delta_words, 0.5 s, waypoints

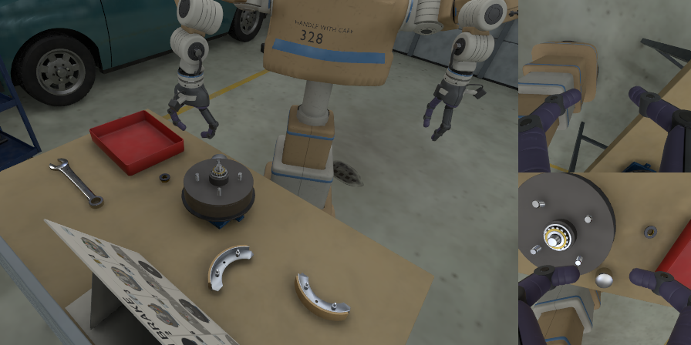R -133 515 738, -1 100 0, -91 -1 41, 47, tips 0 -32 130, 0 32 130. L 536 487 802, 0 100 0, -5 0 -100, 50, tips 0 34 145, 0 -33 146. Base. Camera 744, 5 65 76, 100 -8 0

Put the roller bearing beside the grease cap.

R right 73 down 69 near 37 tipaway 0 open 1t500500500i500500500 L right 1 tipaway 0t500501500i500500500 B500500500
